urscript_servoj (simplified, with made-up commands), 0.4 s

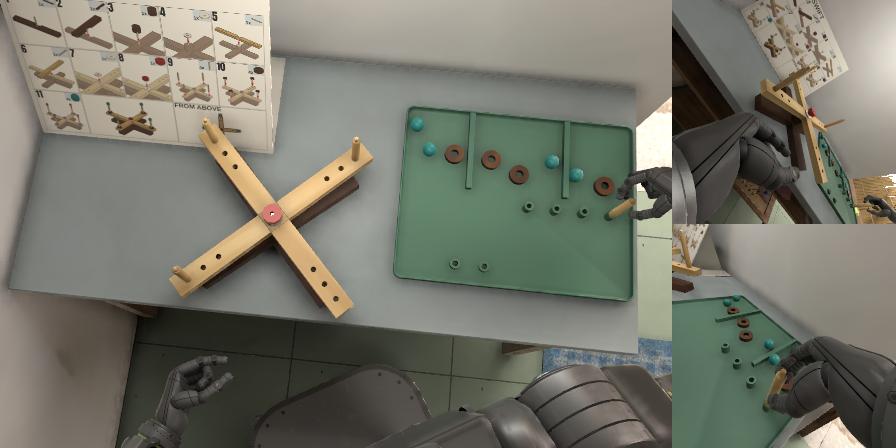R joints -30 53 25 56 116 -59 -57, 268 -597 83, 3 40 -91, 100 -9 -1, 20, tips 12 22 104, 20 56 105, 5 54 105, -8 34 55, -18 32 50. L joints -29 35 -19 101 132 -32 -12, 287 109 107, 1 -100 1, -91 0 41, 8, tips 12 -25 105, 13 -54 106, 6 -37 62, -8 -33 55, -18 -33 50. Torso joints 856. Base. Camera 186 -37 1130, 23 -10 -97, -40 -92 0
right: servoj([-0.5277, 0.9310, 0.4398, 0.9829, 2.0299, -1.0233, -0.9979])
right: rq_move(190)
right: set_thumb([0.012, 0.022, 0.104])
right: set_index([0.020, 0.056, 0.105])
right: set_middle([0.005, 0.054, 0.105])
right: set_ring([-0.008, 0.034, 0.055])
right: set_little([-0.018, 0.032, 0.050])
left: servoj([-0.5147, 0.6028, -0.3247, 1.7579, 2.3015, -0.5611, -0.2168])
left: rq_move(230)
left: set_thumb([0.012, -0.025, 0.105])
left: set_index([0.013, -0.054, 0.106])
left: set_middle([0.006, -0.037, 0.062])
left: set_ring([-0.008, -0.033, 0.055])
left: set_little([-0.018, -0.033, 0.050])
set_torso([0.856])
set_base([0.000, 0.000, 0.0000])

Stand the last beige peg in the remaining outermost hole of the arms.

right: rq_move(226)
right: set_thumb([0.012, 0.026, 0.104])
right: set_index([0.020, 0.049, 0.105])
right: set_middle([0.005, 0.046, 0.105])
right: set_little([-0.018, 0.033, 0.050])
left: set_index([0.012, -0.054, 0.106])
left: set_ring([-0.009, -0.033, 0.055])
set_base([0.000, 0.000, -0.0003])
